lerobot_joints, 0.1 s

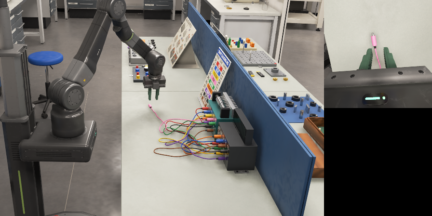R joints -47 45 86 12 44 -63, 439 365 927, -3 17 -98, 98 21 0, 27. Torso joints 507. Base. Camera 420 -1662 1786, 3 91 -41, 100 -2 3
{"j1.pos": -47.3, "j2.pos": 44.7, "j3.pos": 85.6, "j4.pos": 11.8, "j5.pos": 44.3, "j6.pos": -62.7, "grip.pos": 24, "t1.pos": 506.9, "forward.pos": 0.0, "left.pos": 0.0, "turn_left.pos": 0.0}

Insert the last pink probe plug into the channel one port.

{"j1.pos": -49.3, "j2.pos": 45.4, "j3.pos": 85.3, "j4.pos": 13.2, "j5.pos": 44.2, "j6.pos": -67.1, "grip.pos": 24, "t1.pos": 507.0, "forward.pos": -0.1, "left.pos": 0.0, "turn_left.pos": 0.0}
